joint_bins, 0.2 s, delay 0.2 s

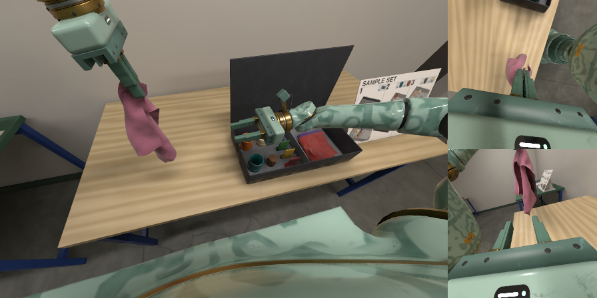R joints 81 65 -105 111 -9 48 -132, 397 -123 271, 3 100 -9, 100 -3 -1, 40. L joints 121 31 -91 100 -99 110 -56, 425 86 426, 0 -14 -99, -100 2 0, 2. Torso joints 377. Base. Head -14 55. Camera 123 -17 603, 56 -14 -82, -24 -97 0

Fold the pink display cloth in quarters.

128 128 128 128 128 128 128 94 128 128 128 128 128 128 128 0 128 128 128 128 128 128
